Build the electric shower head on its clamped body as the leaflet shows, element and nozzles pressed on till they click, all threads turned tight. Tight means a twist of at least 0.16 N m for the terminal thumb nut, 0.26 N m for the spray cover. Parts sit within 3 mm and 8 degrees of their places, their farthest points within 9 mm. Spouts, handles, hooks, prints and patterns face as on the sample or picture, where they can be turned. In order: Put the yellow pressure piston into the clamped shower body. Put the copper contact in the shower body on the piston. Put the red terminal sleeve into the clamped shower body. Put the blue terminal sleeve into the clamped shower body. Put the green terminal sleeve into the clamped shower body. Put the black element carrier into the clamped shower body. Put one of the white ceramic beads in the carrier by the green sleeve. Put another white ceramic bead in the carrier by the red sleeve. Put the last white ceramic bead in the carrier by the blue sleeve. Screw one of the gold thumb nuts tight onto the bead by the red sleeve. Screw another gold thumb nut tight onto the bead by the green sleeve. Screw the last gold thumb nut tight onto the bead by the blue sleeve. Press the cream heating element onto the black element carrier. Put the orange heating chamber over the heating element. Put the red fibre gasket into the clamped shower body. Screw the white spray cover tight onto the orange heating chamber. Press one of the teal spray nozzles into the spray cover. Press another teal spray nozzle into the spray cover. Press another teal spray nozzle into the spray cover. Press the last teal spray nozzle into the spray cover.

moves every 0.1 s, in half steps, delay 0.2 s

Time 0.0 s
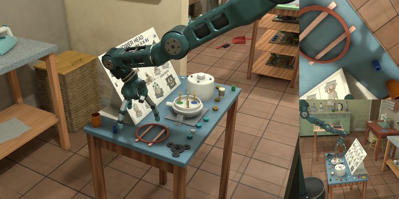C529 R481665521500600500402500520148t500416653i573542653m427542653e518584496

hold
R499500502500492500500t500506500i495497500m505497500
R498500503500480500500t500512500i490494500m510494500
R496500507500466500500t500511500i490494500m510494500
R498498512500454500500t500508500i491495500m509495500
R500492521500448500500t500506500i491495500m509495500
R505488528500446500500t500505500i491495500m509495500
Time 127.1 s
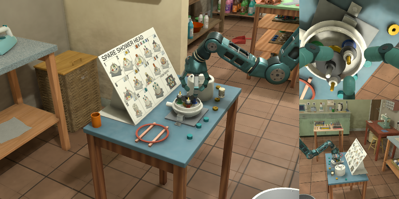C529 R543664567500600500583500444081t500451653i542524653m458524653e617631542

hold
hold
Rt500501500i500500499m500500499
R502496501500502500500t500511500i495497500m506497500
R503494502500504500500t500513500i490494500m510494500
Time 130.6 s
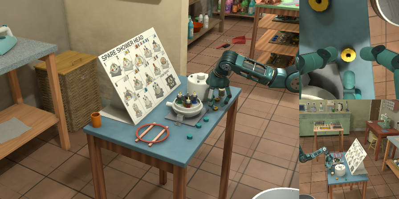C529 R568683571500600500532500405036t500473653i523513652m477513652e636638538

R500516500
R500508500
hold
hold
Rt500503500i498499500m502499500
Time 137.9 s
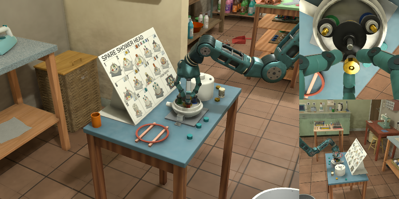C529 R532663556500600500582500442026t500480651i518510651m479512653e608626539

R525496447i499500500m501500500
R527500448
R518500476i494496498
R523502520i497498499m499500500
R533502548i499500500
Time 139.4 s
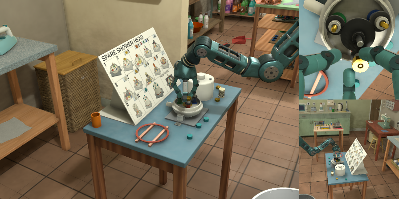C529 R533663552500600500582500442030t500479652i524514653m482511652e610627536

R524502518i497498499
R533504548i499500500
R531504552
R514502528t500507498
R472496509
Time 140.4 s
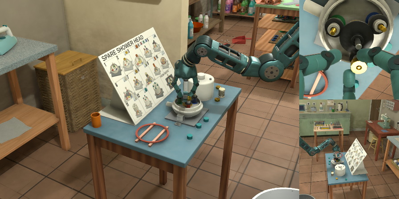C529 R531664556500600500582500442027t500479652i519511652m481511652e608626538

R528498449
R518500476i494497498
R524502518
R533504548i499500500
R531504552
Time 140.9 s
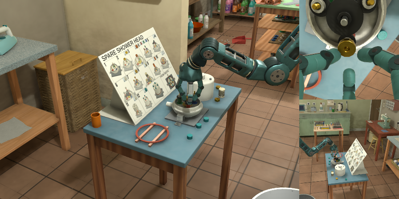C529 R536663549499600500582501443028t500476653i519511652m481511652e613629536

R514502528t500507498
R472496509
R442498504t500501500m499500500
R444498501t500499500m502499499
R472502496m505497498
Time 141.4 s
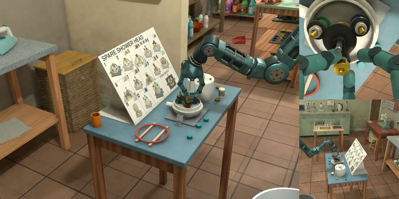C529 R535663556500600500582500443030t500479652i519511652m476514654e610627538

R505500471i501500500
R525498447m501499500
R528498449
R520500477i494497498
R523502520
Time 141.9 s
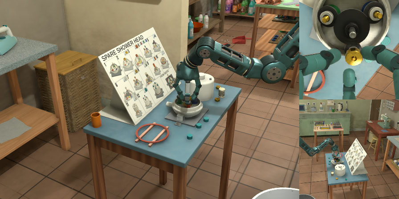C529 R535663549499600500582501442029t500478652i521512653m481511652e611628535

R529504546i499500500
R512504539t500502500
R488502509t500506498
R481498494t500504499
Rt500501500
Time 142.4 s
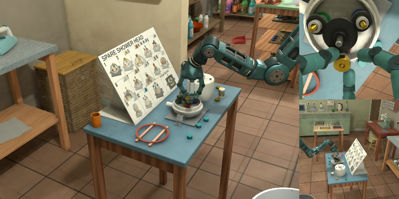C529 R537663555500600500582500442028t500477652i519511652m481511652e613629537

R495502497t500499500
Rt500499500
R498500503m499500500
R485498510
R471498511
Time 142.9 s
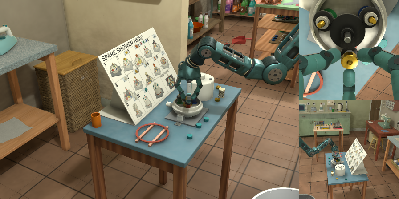C529 R535664554500600500582500442028t500478652i519511652m481511652e611628537

R486500483
R512502454
R523502455
R520500481i494496498
R526500519
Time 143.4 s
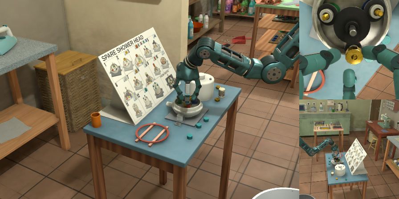C529 R534664549500600500582500442030t500477652i522513653m480511652e611628535

R534500546i499500500
R529502546
R510502526t500506499
R471498511
R442498504t500501500
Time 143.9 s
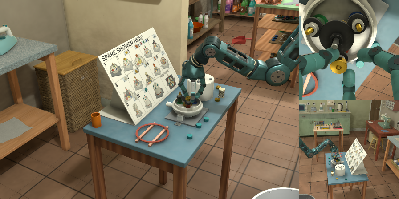C529 R539664556500600500582500442029t500476652i519511652m480511652e615630538

R447498500t500499500
R473502494m505497499
R506502469
R525498447m501500500
R527498451
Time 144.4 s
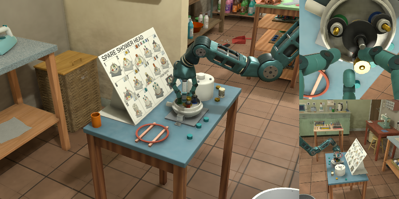C529 R531664555500600500582500442031t500477653i523513654m480511653e609626537

R520500477i494497498
R524502518
R533502548i499500500
R528502548t500503499
R513502530t500507498
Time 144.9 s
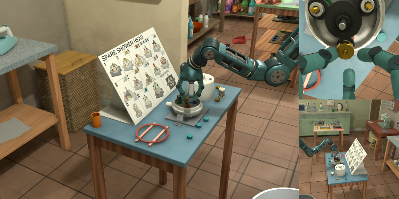C529 R537663552499600500582501443032t500472654i519511652m480511653e614630537

R473498512
R445498504t500501500
R462498490t500499500
R501502482500496500500m505497498
R518504485500474500500
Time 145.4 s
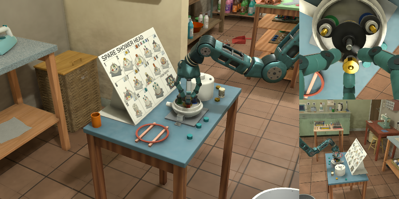C529 R533663556500600500582500442030t500478652i520511653m478512653e609627538

R513502493500454500500
R505500498500464500500m500500501
Rm499500500
R496502500500498500500
hold
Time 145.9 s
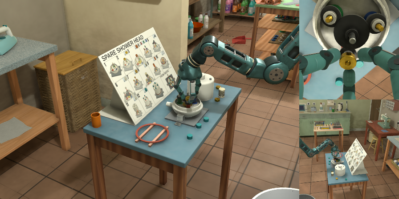C529 R535664554500600500593500463029t500477652i520511653m480511653e613629539

Rt500502500i497498499m502499500
Rt500505500i495497499m504498500
Ri495497500
Rt500505500i496498500m504498500
Rt500499500i501500500m504498500
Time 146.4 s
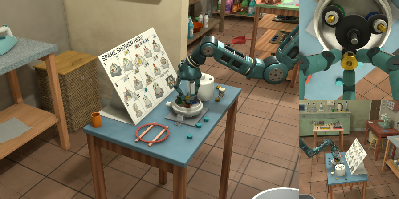C529 R535664554500600500593500463022t500480653i517510653m483510652e613629538

Rt500501499i497498498m501499499
Rt500513494i482490490m515492491
Rt500522488i472484481m525485482
R500500500500502500500t500522488i472484481m526485482
R500498500500520500500i472484481
R502498501500540500500
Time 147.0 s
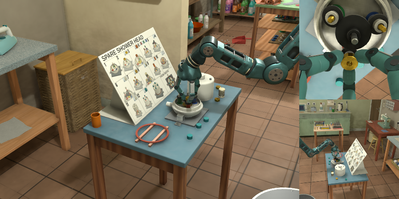C529 R535664554500600500593500463017t500483651i515509652m486508651e613629538

R502498501500552500500t500522488i470483479m526485482
R502498501500554500500t500525486i467481475m529483478
R502498501500552500500t500527483i464480471m532482474
R502498501500548500500t500528482i463479469m533481473
R502498501500532500500
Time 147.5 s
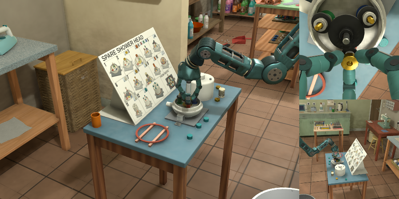C529 R535664554500600500572500431017t500483651i515509652m486508651e610627536

hold
hold
R503498499500520500500
R503498499500536500500
R503498499500528500500
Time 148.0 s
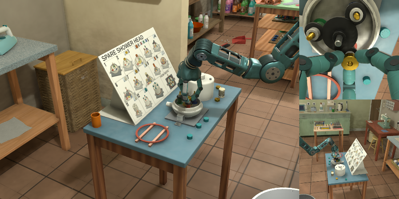C529 R535664554500600500557500418016t500484651i515509652m486508651e608626535

hold
hold
Rt500522488i470483479m526486482
Rt500508497i489494495m510495495
Rt500499500i500500501m499500500
Ri501500500
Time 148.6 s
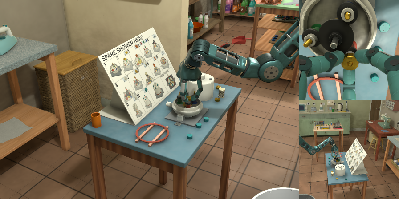C529 R535664554500600500544500410017t500483651i516509652m486508651e606625535

Rt500499499i501501499m499500499
Rt500499499i502501499m499500499
Rt500497499i503502499m498501499
Rm498501500
Ri502501500
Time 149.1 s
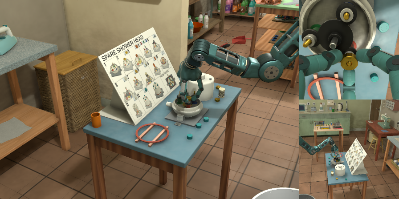C529 R535664554500600500543500410023t500480651i518510652m483510651e606625535

Rt500499501i502501501m498501501
R500500500500494500500t500498501m497502501
R500500500500458500500
R500500500500420500500
R502500501500402500500
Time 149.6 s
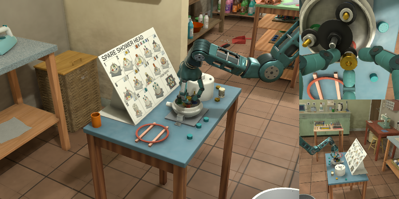C529 R535664554500600500548500412030t500477652i521512653m480511652e608626535

R501498503500406500500
R499498502501440503500
hold
hold
hold
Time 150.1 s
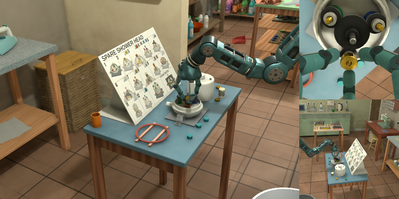C529 R535664554500600500593501463031t500476652i521512653m479512652e613629538

Rt500501501i497498500m501499501
Rt500504501i495497500m503498501
Rm504498500
Rt500506500i495497500m505497500
Rt500506500i495497500m505497500
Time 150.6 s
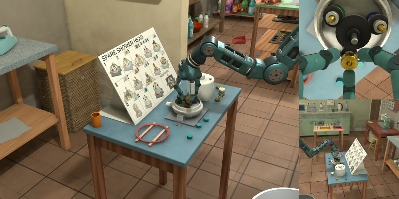C529 R535664554499600500593501463026t500478653i518510653m481511653e613629539

Rt500501500i499500500m505497500
Rt500507497i491495495m508496496
Rt500519490i476486485m522487486
Rt500524486i471483479m527484480
hold
R500500500500502500500
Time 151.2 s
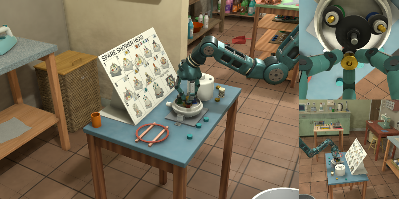C529 R535664554499600500593501463018t500483653i515509653m485508652e613629539

R501500498500520500500t500522488
R501498498500540500500
R501500498498550499500t500523487i471483479m528484480
R499500497500554500500t500526485i468482476m532482475
R499498497500554500500t500528483i466480472m536480471
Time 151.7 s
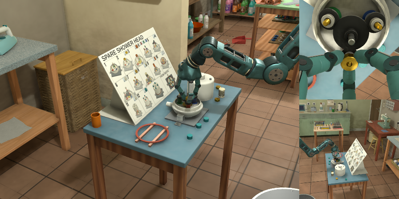C529 R535664554500600500584500446017t500484652i514508652m485509652e612628537

R497498496500550500500t500529481i465480470m537479468
R497498496500532500500m537479469
R497498496500514500500t500528482
hold
hold
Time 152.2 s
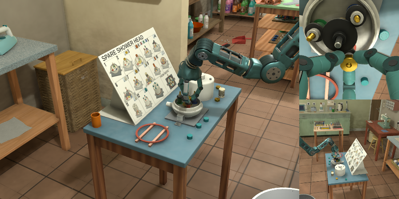C529 R535664554500600500559500420016t500484652i513508652m484509652e609626536

R497498496500522500500
R497498496500538500500
R497498496502530501500
hold
hold
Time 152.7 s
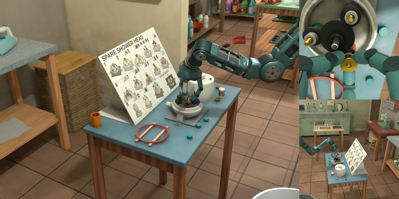C529 R535664554500600500546500411016t500484652i513508652m484509652e607625535

Rt500522487i472485480m530483478
Rt500508497i490494495m511494495
Rt500499500i501500500m500500501
Rt500499500m499500500
Rt500499499i501500499m499501499
Rt500499499i501500499m498501499
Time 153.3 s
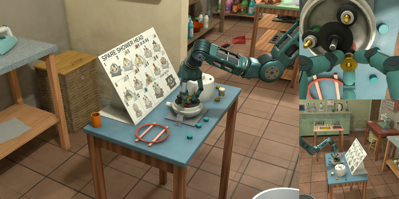C529 R535664554500600500544500410020t500482652i516509653m483510653e606625535

Rt500495499i504502499m496502499
Rt500493500i506503500m496502500
Rt500495501
R500500500i502501501
hold
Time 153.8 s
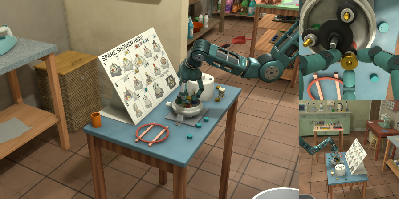C529 R535664554500600500544500410032t500475652i521512652m479512652e606625535

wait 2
R500488500
R500476500
R503468502500502500500
R510468506500504500500
R526474519500510500500
